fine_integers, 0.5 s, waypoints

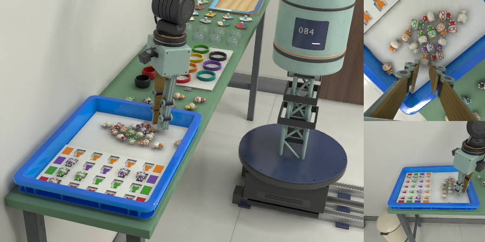R 875 -354 46, 6 -7 -100, -75 -66 0, 26. Camera 2162 67 847, -83 -23 -51, -28 96 3
87502,-35393,4645,28221,-12760,1287,2612

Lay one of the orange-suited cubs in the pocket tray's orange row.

87608,-35495,3376,28251,-12749,1359,2613
